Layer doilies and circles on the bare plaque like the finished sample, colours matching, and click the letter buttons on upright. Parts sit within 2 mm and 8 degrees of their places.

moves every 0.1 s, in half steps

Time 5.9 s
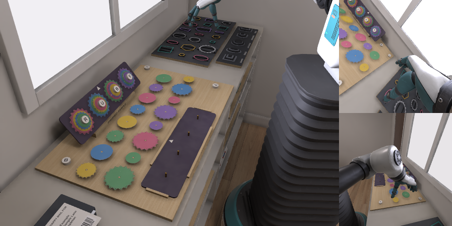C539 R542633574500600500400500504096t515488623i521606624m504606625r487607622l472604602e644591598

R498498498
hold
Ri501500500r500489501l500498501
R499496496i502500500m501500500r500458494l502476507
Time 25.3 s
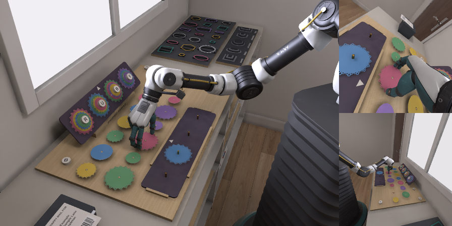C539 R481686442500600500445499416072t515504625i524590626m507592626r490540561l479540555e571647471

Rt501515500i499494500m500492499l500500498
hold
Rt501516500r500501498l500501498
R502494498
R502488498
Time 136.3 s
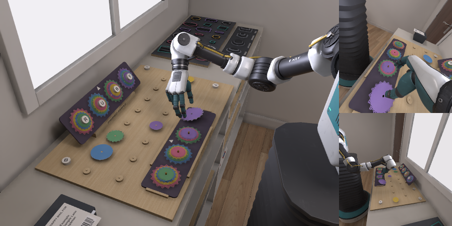C539 R520672471528595486460498409082t515498624i524595626m506595626r490540566l479539559e585636469

B490470502
B492477501
B496487500
R499496492
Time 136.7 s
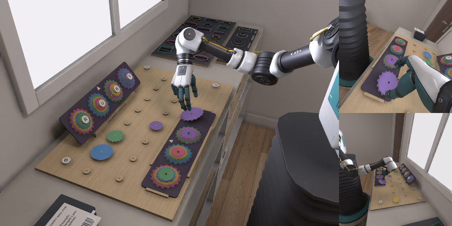C539 R524672480528595486460498408082t515498624i524595626m506595626r490540566l479539559e589636478

hold
hold
hold
hold
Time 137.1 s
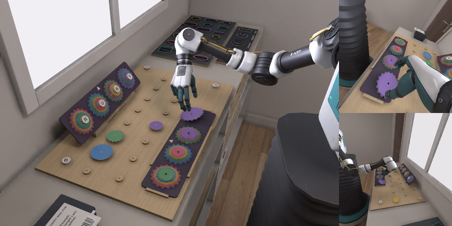C539 R524672479528595486460498408082t515498624i524595626m506595626r490540566l479539559e589636478

hold
hold
hold
hold
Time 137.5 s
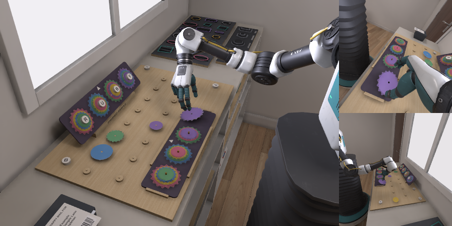C539 R524672480528595486460498408082t515498624i524595626m506595626r490540566l479539559e589636478

hold
hold
hold
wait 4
R502514498
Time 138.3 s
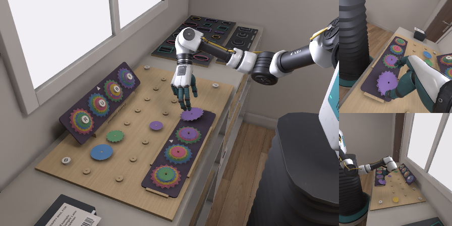C539 R524672480528595486460498408082t515498624i524595626m506595626r490540566l479539559e589636478

R504532499502500500500
R505544497
R504542499502500502500
R503538496
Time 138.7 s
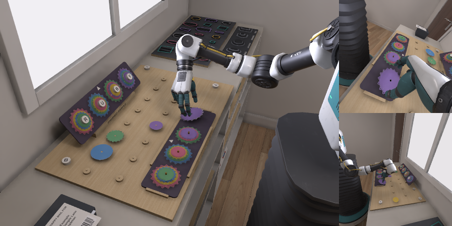C539 R524680480528595487460499408082t515498624i524595626m506595626r490540566l479539559e589639476

R502530498
R502520498
R502512498
hold
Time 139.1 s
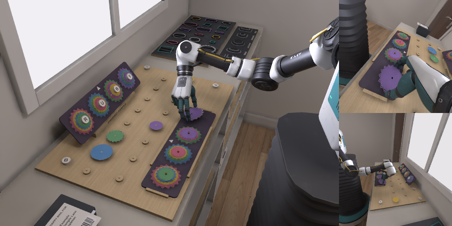C539 R524685480527595487460499408082t515498624i524595626m506595626r490540566l479539559e589640474

hold
hold
Rt500506500i500490500m500489500
Rt500511500
Rt500509501i500498500m500498500
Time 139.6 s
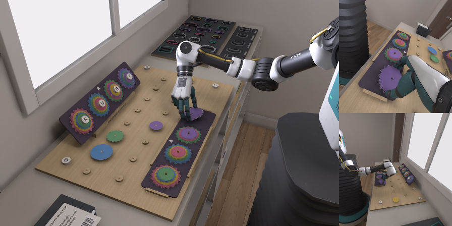C539 R524685480527595487460499408072t515501624i524587626m506590626r490540566l479539559e589640474

Rt500514501i500500501m500498500r500500497l500500497
Rt500519500i500497500m500494499
Rr500500497
R501500496r500500497l501501498
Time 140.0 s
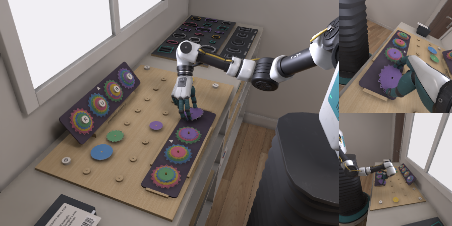C539 R525685480527595487460499408071t515504625i524588626m506592626r490540563l479539557e589640474

Rr500500497l501501498
R501498496r500500497l501501498
R501496496r500500497l500500498
R501494496
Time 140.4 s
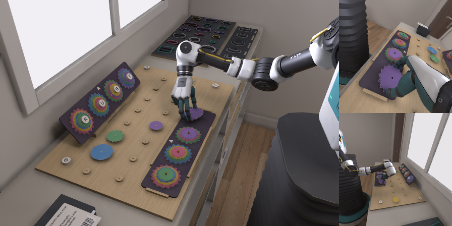C539 R524685480527595487460499408071t515504625i524588626m506593625r490540559l479541554e589640474

Rr500501498l500500498
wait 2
Rr499501499l500501499
hold
R502496498
R502494498r500501499
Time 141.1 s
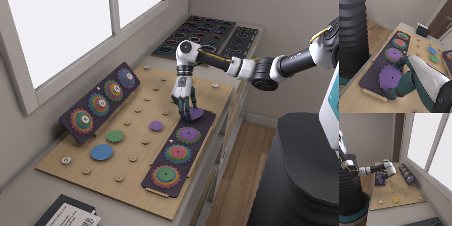C539 R524685480527595487460499408071t515504625i524589625m506593625r490541557l478542552e589640474

hold
R502496498
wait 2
R502490498
R503482496
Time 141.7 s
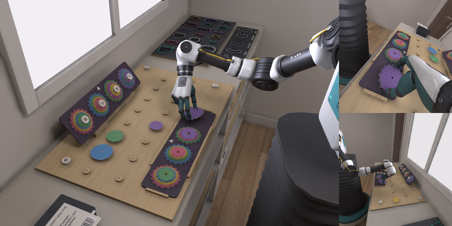C539 R525684480527595487460499408071t515504625i524589625m506593625r490542556l478542551e589640475

R502470498
R505466497502502502500
R513466492508512513500
R526472486515524524500
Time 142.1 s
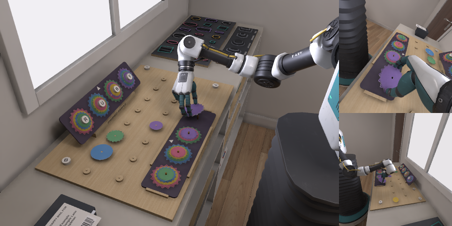C539 R525679480524596488457499409071t515504625i524589625m506593625r490542556l478542551e594638478

R535478479518530531500
R536486475518530531500
R532496474516528527500
R519500479511520520500
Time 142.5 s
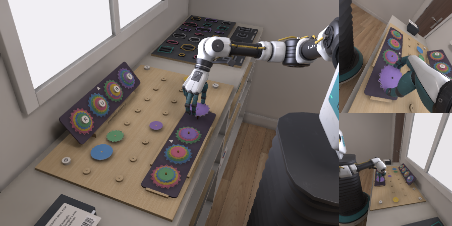C539 R531677476504600498441500419071t515504625i524589625m506593625r490542556l478542551e620624491

R508498487
hold
hold
hold
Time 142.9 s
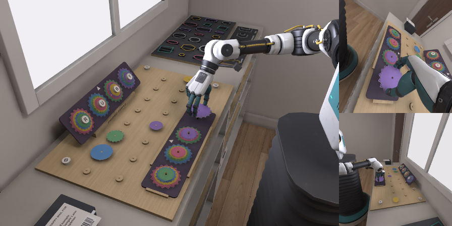C539 R531677475499600500438499422071t515504625i524589625m506593625r490542556l478542551e624617494

hold
R498506500500492500500
R496516497500486500500
R495520495500486500500
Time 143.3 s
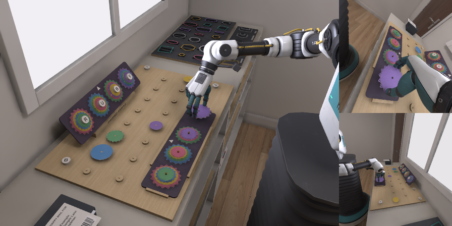C539 R531679475499600499441499419071t515504625i524589625m506593625r490542556l478542551e622622492

R497518495500490500500
R498516498
R500516498
R500520498
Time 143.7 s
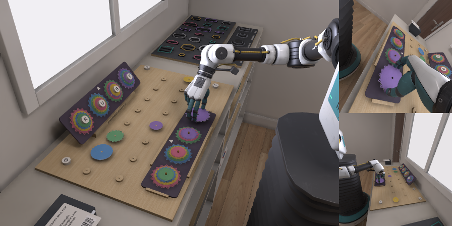C539 R531682475499600499445499417071t515504625i524589625m506593625r490542556l478542551e621628489

R500524498
R500522498
R500516498
hold
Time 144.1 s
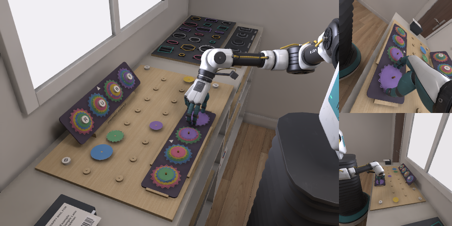C539 R531687475499600499445499417071t515504625i524589625m506593625r490542556l478542551e621632486

hold
hold
Rt501513501i499497501m500493500r500501500
Rt500504501i499502501m500498500r500500503l500500501
Rt500493500i500508500m500504500r500498508l501498505
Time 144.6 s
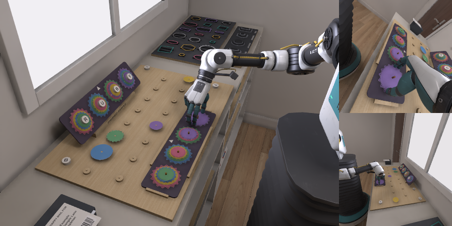C539 R531687475499600499445499417071t515505625i523589626m506594625r490542558l478541552e620632486

Rt500489499i500510499m500506500l501498507
Rt500488499i500510499m500507500r500500504
Rt500491499m500503500r500500502l500499504
R500498498t500496500i500501500r500500502l500500502
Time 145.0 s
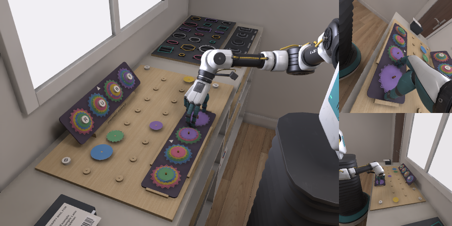C539 R531687475499600499445499417093t515492624i523601625m506600625r490540565l479539559e620632486

Rt500501500i500499500l500500501
R500494498
R500486498t500503501i500499500m500499500
R500476498t500501500
R500466498
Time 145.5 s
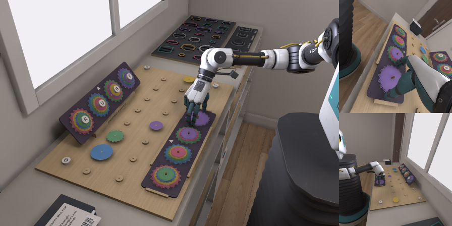C539 R531686475499600499445499417090t515494625i523599625m506599625r490540566l479539560e621630487

R485456490500502500500
R463446477500508500500
R433452462500514500500
R408464449500518500500
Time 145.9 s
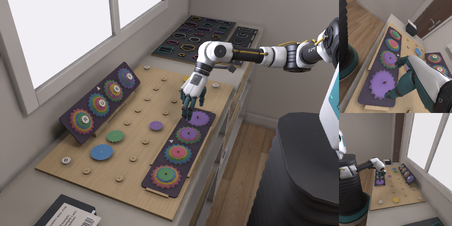C539 R525677472499600499441499419089t515495624i523599625m506599625r490540566l479539560e616632486

R393478440500520500500
R390484438500522498500
R388490436500524500500
R390492436502524500500
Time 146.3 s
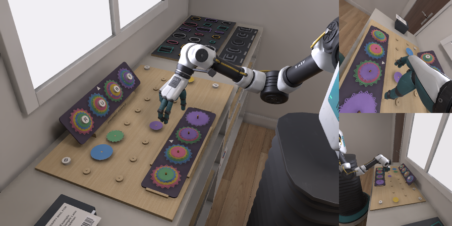C539 R504674461500600499430499429089t515495624i523599625m506599625r490540566l479539560e593650464

R392496436502522500500
R392498436502522500500
R392502438502522500500
R392504438502522502500m500501500
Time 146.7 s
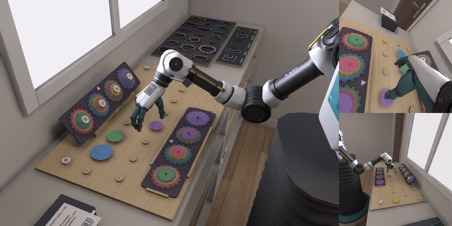C539 R483674449500600499420499440089t515495624i523599625m506599625r490540566l479539560e572650442

R393506440502522502500
R393510440502524502500
R393512440502524502500
R393516440502522502500
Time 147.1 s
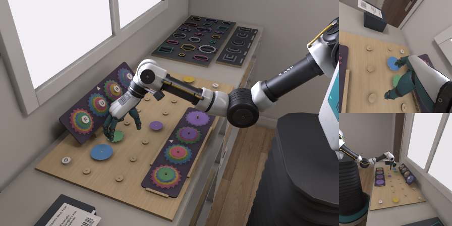C539 R465676438500600499413500451090t515495624i523599625m506600625r490540566l479539560e556642428

R404518448502520502500
R423520459502518502500
R449516473502512502500
hold
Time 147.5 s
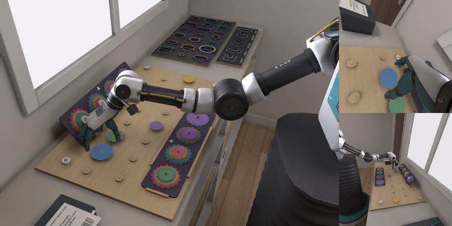C539 R447679429500600500408500461090t515495624i523599625m506600625r490540566l479539560e545629421

hold
R504500503500502502500
hold
hold
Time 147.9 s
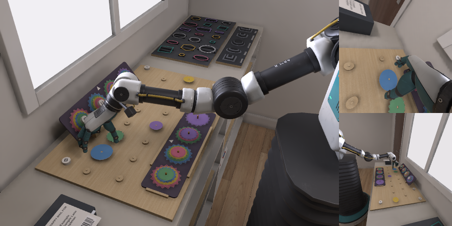C539 R445680428499600499407499463090t515495624i523599625m506600625r490540566l479539560e545628421

hold
hold
R500512500t500505500i500495500m500495500
R500526500
R502530500t500504500i500496500m500495500
